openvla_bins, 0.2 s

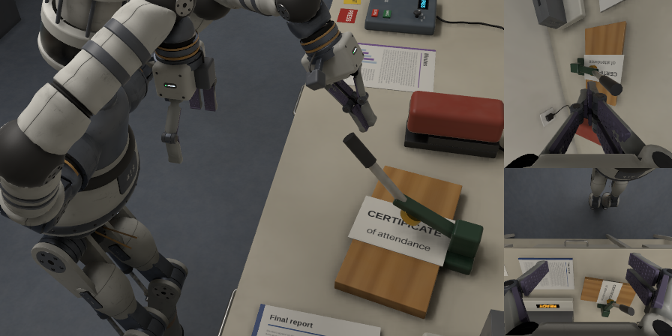R -96 -54 909, 5 73 68, 25 -67 70, 120. L 195 -87 984, 54 75 39, -73 18 66, 0. Camera 1743, -5 -73 -68

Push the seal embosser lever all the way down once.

128 128 128 128 128 128 255 129 144 142 128 128 128 0
